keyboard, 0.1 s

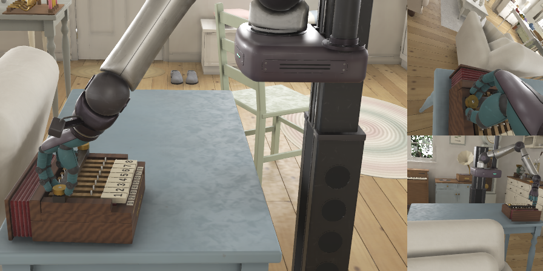R -266 530 1070, 0 100 1, -85 0 52, 27, tips 15 27 124, 24 72 126, 6 66 126, -10 40 66, -21 40 59. Base. Camera 1431, 1 36 93, 100 -2 0

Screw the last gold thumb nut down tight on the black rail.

> x3 thumb 0 3 0
